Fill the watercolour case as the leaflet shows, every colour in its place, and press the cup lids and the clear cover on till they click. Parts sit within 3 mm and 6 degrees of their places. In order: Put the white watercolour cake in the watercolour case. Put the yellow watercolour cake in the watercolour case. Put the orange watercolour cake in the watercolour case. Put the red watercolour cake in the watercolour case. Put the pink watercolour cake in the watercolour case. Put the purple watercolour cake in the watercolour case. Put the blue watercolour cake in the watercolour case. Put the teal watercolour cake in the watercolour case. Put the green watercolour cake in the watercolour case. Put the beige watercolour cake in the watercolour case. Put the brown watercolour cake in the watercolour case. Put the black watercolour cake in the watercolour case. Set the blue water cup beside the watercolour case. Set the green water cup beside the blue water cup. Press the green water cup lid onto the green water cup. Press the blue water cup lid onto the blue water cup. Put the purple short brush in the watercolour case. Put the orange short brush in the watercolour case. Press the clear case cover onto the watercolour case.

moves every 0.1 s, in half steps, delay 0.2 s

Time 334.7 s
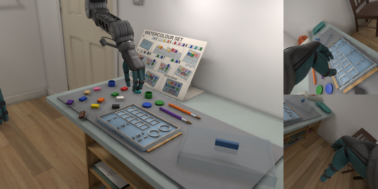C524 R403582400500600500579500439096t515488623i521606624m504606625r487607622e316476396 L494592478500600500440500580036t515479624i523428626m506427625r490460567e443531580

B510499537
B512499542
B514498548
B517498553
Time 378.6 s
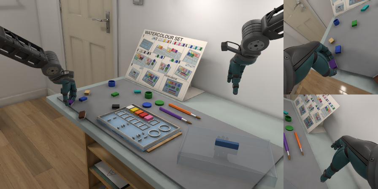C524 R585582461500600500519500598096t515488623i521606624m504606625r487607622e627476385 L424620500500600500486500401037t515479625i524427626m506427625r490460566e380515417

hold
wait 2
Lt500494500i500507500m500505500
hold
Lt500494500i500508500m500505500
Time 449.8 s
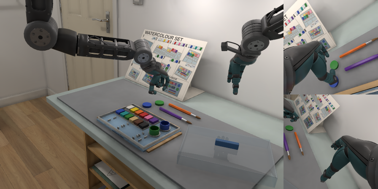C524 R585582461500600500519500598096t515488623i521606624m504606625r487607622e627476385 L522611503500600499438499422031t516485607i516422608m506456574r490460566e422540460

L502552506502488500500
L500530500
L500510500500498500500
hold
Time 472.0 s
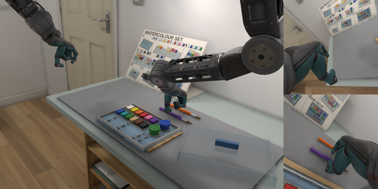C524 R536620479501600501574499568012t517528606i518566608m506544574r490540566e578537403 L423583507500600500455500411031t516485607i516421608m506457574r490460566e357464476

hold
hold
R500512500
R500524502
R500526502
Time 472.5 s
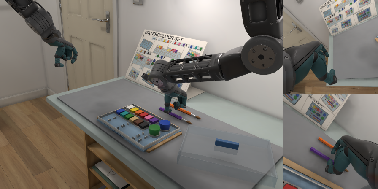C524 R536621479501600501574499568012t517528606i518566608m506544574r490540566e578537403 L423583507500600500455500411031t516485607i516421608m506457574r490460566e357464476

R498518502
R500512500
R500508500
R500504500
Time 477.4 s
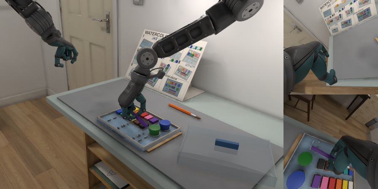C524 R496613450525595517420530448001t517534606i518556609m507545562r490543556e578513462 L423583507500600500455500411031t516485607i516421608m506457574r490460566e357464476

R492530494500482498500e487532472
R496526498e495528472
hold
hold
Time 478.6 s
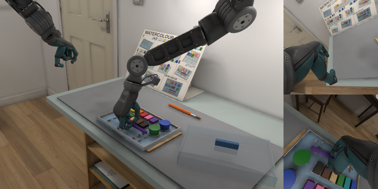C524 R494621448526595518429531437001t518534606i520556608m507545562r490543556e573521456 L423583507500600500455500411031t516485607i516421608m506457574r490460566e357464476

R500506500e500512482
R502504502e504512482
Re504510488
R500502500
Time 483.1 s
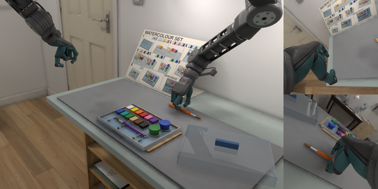C524 R546623490500600500426500433011t518528607i517566608m507544574r490540565e590516451 L423583507500600500455500411031t516485607i516421608m506457574r490460566e357464476

R500508498
R500504500
hold
hold
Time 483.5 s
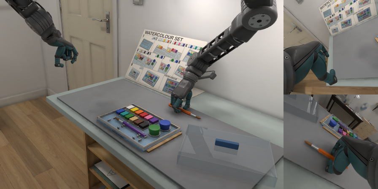C524 R546626490500600500426500433012t517528607i517566608m507544574r490540565e589517451 L423583507500600500455500411031t516485607i516421608m506457574r490460566e357464476

R500500500
hold
Rt500505500i501495500
hold
Ri500495500
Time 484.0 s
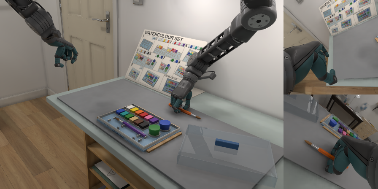C524 R546626490500600501426500433010t518529607i518565608m507544574r490540565e589517451 L423583507500600500455500411031t516485607i516421608m506457574r490460566e357464476

Ri500495500
Rt500501500i500495500
Rt500502500i501494500
Rt500499499i500498499
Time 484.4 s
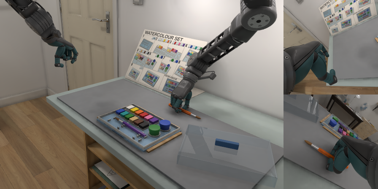C524 R546626490500600500426500433003t518533607i518559608m507544574r490540565e589517451 L423583507500600500455500411031t516485607i516421608m506457574r490460566e357464476

Rt501502498i501497498m500500498r500500499
Rt501505497i501495496m500500497r500500497
Ri501496497m500500497
Rt500506497i501494497m500500497r500500497
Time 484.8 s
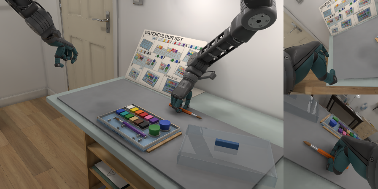C524 R546626490500600501426500433002t518534606i519557607m507544572r490540564e589517451 L423583507500600500455500411031t516485607i516421608m506457574r490460566e357464476

Rm500500497r500500497
R500490500m500500497
R498472500m500500497r500500497
R498456498500508500500t500505498m500500497
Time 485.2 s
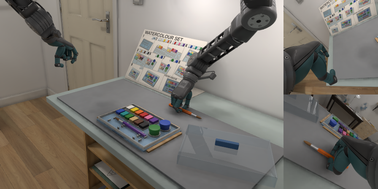C524 R546625490500600500426500433001t518534606i519557608m507544568r490540560e589516451 L423583507500600500455500411031t516485607i516421608m506457574r490460566e357464476

R494448492500524500500i501494497m500500497r500501497
R484452484500540500500e561474465
R471460475500554500500m500501498e559478457
R461472467500560500500m500501498r500501499e549484451
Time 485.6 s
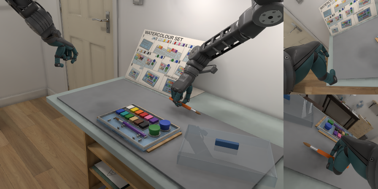C524 R544615488500600501415501448001t518534606i518557608m507544565r490541557e599512447 L423583507500600499455500411031t516485607i516421608m506457574r490460566e357464476

R457484461500562502500e539492447
R457494461500562502500
R459500465500564500500r500502499
R461500467500564500500
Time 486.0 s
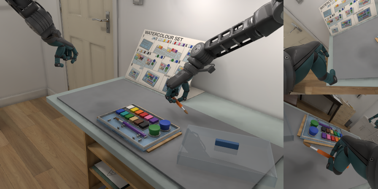C524 R536612482501600501401501483001t518534606i518557608m507545563r490542556e607509437 L423583507500600500455500411031t516485607i516421608m506457574r490460566e357464476

R461498467500562500500e513510452
R461498467500560502500e502530428
R461500469500560502500e488546406
R465500469500562500500
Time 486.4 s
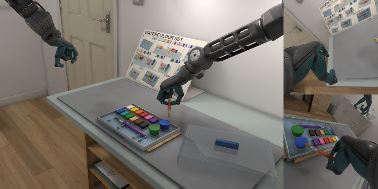C524 R528612474500600500405500531001t518534606i518557608m507545563r490544555e610512427 L423583507500600499455500411031t516485607i516421608m506457574r490460566e357464476

R465500471500564498500
R465500471500566498500
R465502471500566500500
R467502471500568498500
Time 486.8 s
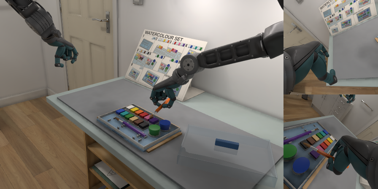C524 R521612469500600499423501564001t518534606i518557608m507545563r490544555e602523404 L423583507500600499455500411031t516485607i516421608m506457574r490460566e357464476

R465502469500568498500
R463500467500568498500
R465502467500568498500
R465502469500568496500
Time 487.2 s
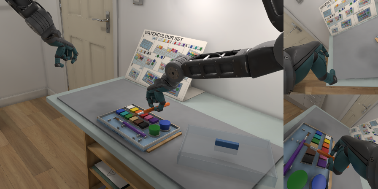C524 R514612463499600499459500591001t518534606i518557608m507545563r490544555e583530380 L423583507500600499455500411031t516485607i516421608m506457574r490460566e357464476

R463502467500566496500e358492421
R461502465500566498500e363484437
R461502465498566498500e387484461
R457502463498566498500e418494488
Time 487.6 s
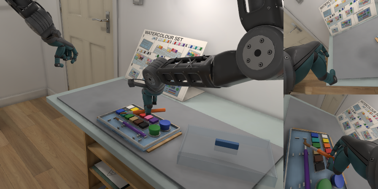C524 R506612456499600500509500600001t518534606i518557608m507545563r490544555e556529363 L423583507500600499455500411031t516485607i516421608m506457574r490460566e357464476

R455500465500564498500e432498502
R457502465500562498500e424492502
R457506463498558500500e416486502
R457510465498552500500e422486506
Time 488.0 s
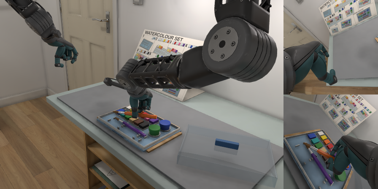C524 R498612449500600499546501589001t518534606i518557608m507545563r490544555e540527362 L423583507500600500455500411031t516485607i516421608m506457574r490460566e357464476

R467518473500544500500e440494515
R474524479500534500500e465504523
R488530488500520500500e493516530
R496530496e503516526
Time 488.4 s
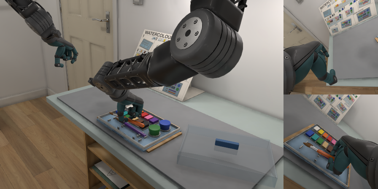C524 R491616443499600500573501569001t518534606i518557608m507545563r490544555e528526364 L423583507500600500455500411031t516485607i516421608m506457574r490460566e357464476

R502520500e502510514
R498508500498500500500e498504504
hold
hold
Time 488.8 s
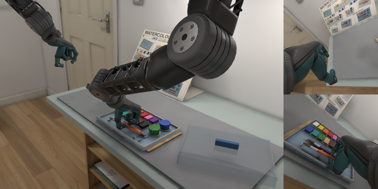C524 R491619443499600499574501567001t518534606i518557608m507545563r490544555e528528367 L423583507500600500455500411031t516485607i516421608m506457574r490460566e357464476

R500500500502500502500
R500506498506502506500
R500510498510504510500
R502510498510504508500
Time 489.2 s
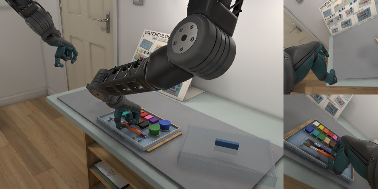C524 R490620443498600500574502567001t518534606i518557608m507545563r490544555e529528367 L423583507500600500455500411031t516485607i516421608m506457574r490460566e357464476

R500508500
R500506500
hold
R500502500
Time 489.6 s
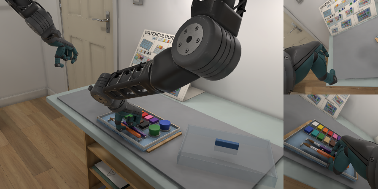C524 R490622443494600505575501566001t518534606i518557608m507545563r490544555e530529367 L423583507500600500455500411031t516485607i516421608m506457574r490460566e357464476

hold
hold
hold
hold
Rt501503499i501497498
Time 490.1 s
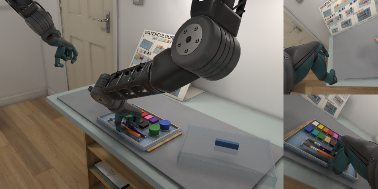C524 R490622443494600505575501566001t518534606i518557608m507545563r490544555e530529367 L423583507500600500455500411031t516485607i516421608m506457574r490460566e357464476

Rt501500500i500499500
Rt500498500i500502500
Rt499495500i499504500
Rt499493502i499508500m500499503r500499502
Rt500497501i499506500m500499506r500497506
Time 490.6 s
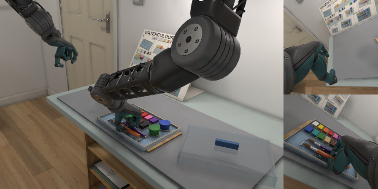C524 R490622443494600505575501566004t518532606i518559608m507545563r490544555e530529367 L423583507500600500455500411031t516485607i516421608m506457574r490460566e357464476

Rr500497506
Rt500501499m499500506r500498506
R500500498i500501500m499500505r500499505
R498500498m500500504r500500504
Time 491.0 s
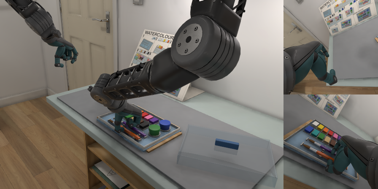C524 R490622443494600505575501566010t518529607i518564608m507544569r490540562e530529367 L423583507500600500455500411031t516485607i516421608m506457574r490460566e357464476

hold
R500498500m500500502
R500488500
R500472500
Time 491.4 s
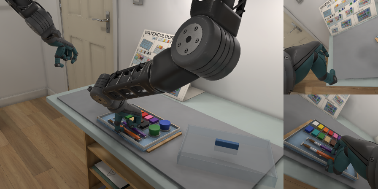C524 R490622443494600505575501566010t517529606i518565608m507544573r490540566e530529367 L423583507500600500455500411031t516485607i516421608m506457574r490460566e357464476

R500456500
R502450500
R502458500
R500478500
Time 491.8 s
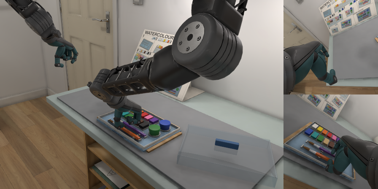C524 R490614443494600505575502566010t517529606i518565608m506543574r490540566e531526363 L423583507500600500455500411031t516485607i516421608m506457574r490460566e357464476

hold
hold
hold
hold
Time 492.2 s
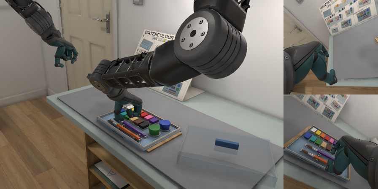C524 R490611443494600505575501566010t517529606i518565608m506543574r490540566e531526362 L423583507500600500455500411031t516485607i516421608m506457574r490460566e357464476

Rt500497504i499504506m500500504
Rt500487514i499515515m499504522
Rt500472517i501529516m498527542
Rt499468512i504532508m500551543
Rt499473503i506523501m501552526
Rt498485499i506510499m502537507
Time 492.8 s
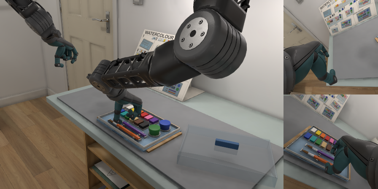C524 R490611443494600505575501566049t518509623i517589625m504557610r490540566e531526362 L423583507500600500455500411031t516485607i516421608m506457574r490460566e357464476

Ri503503499m501518500
hold
hold
R504486500t500505501i500493501m500493500
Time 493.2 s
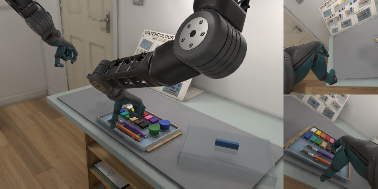C524 R490611443494600505575501566096t515488623i523605624m506606625r490540566e531526362 L423583507500600500455500411031t516485607i516421608m506457574r490460566e357464476

R508474498500498500500t500511501i500483501m500487500
R522468493500496500500t500515501i500484501m500487500e534496485
R536472485500494498500t500513500i500487500m500488500e560502485
R555480479498492498500t500512500i500487500m500488500e573498480
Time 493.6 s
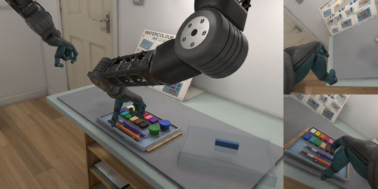C524 R491608442494600505575501566083t515496624i523593625m506597625r490540566e533525360 L423583507500600500455500411031t516485607i516421608m506457574r490460566e357464476

R567486478498490498500t499513500i500487500m500488500
R575492474498486498500t500513500i500488500m500488500
R583496470500484498500t500511500i500489500m500488500
R587500468498484498500t500510500i500496500m500488500
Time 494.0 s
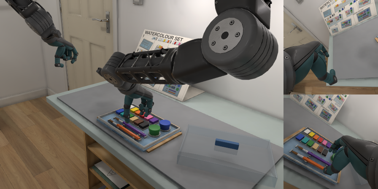C524 R502604438495600504571501571051t515513624i523576625m506582625r490540566e548523355 L423583507500600499455500411031t516485607i516421608m506457574r490460566e357464476

R585500470498484498500t500508500i500496500m500495500
R583502470500482498500t500503500m500496500e594468486
R585502470500482496500t500499500i501500500m500499500e598464492
R587500470500482496500t500504499i500498500m500496500r500500499
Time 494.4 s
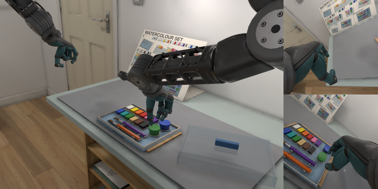C524 R519604432496600502562501578030t515524625i523569625m506570625r490540566e566517350 L423583507500600499455500411031t516485607i516421608m506457574r490460566e357464476

R585500470498482496500t500501500i500501500m501500500r500500501
R583502468498482498500t500505499i500498499m500499499r500500499
R585500470500482498500t500499500i500501500m500501500r500500501
R585500470500482498500t500500501i500500501
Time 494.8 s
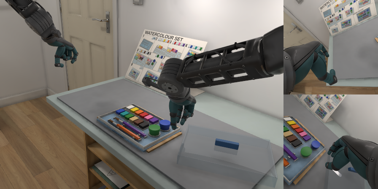C524 R536604426498600501551500586027t515526624i524568625m507568625r490540566e585508350 L423583507500600499455500411031t516485607i516421608m506457574r490460566e357464476

R585500470500484496500t500499501i500500501m500500501
R581502470498486496500
R575502472500488498500e565448528
R567502476500490498500e557456531
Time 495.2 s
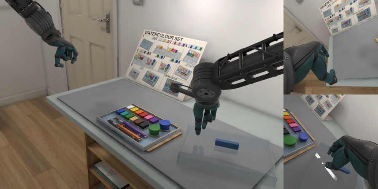C524 R555604419500600501540499592026t515526625i524567626m506568626r490540566e600496353 L423583507500600499455500411031t516485607i516421608m506457574r490460566e357464476

R559504479500492498500e549464533
R544506483500494500500e539474531
R534508487500496500500e527484525
R520506492
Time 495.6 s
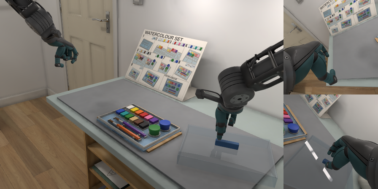C524 R566604415500600501534499594026t515526625i524567626m506567626r490540567e610489360 L423583507500600500455500411031t516485607i516421608m506457574r490460566e357464476

hold
hold
hold
R500516502
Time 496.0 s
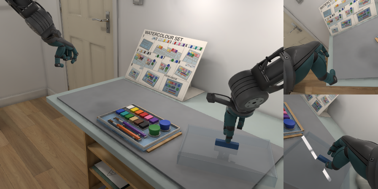C524 R570605414500600501533499594026t515526625i524567626m506567626r490540567e612488361 L423583507500600500455500411031t516485607i516421608m506457574r490460566e357464476

R500528502
R498532500
R500522498
R500516500
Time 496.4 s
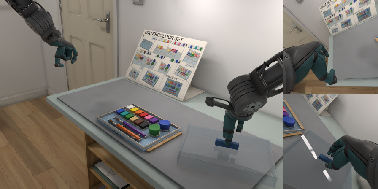C524 R570610414500600501533499594026t515526625i524567626m506567626r490540567e610491360 L423583507500600500455500411031t516485607i516421608m506457574r490460566e357464476

R500510500
hold
hold
R502500500
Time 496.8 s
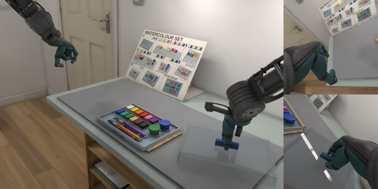C524 R570612414500600501533499594026t515526625i524567626m506567626r490540567e608493359 L423583507500600500455500411031t516485607i516421608m506457574r490460566e357464476

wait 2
Rt500507500i500494500m500494500
hold
Rt500506500i500494500m500494500
Rt500506500i500494500m500494500
Rt500506500i500494500m500494500
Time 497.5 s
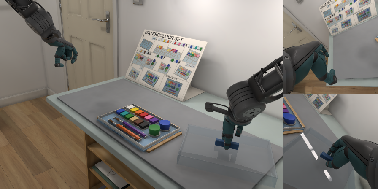C524 R570612414500600501533499594014t515532625i524562626m506562626r490540567e608493359 L423583507500600500455500411031t516485607i516421608m506457574r490460566e357464476

Rt500502499i500498499m500498499
Rt501511496i499495498m500496497r500500498
Rt502520492i498491496m499492495r500500497
Rt503526489i497487495m499488494r500500497
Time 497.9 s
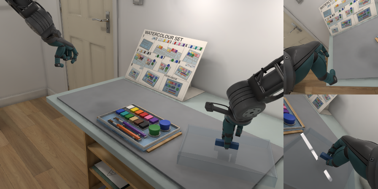C524 R570612414501600501533499594011t515533625i524559626m506559626r490540566e608492359 L423583507500600500455500411031t516485607i516421608m506457574r490460566e357464476

Rt502524490r500500497
Rr500500497
Rr500500497
Rr500500497
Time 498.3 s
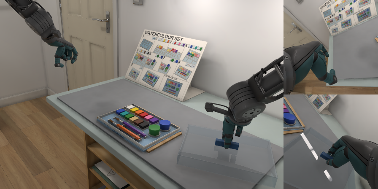C524 R570612414500600501533499594008t515536624i523559626m506559625r490540562e608493359 L423583507500600500455500411031t516485607i516421608m506457574r490460566e357464476

hold
R500488500r500501497
R500470502
R490452508
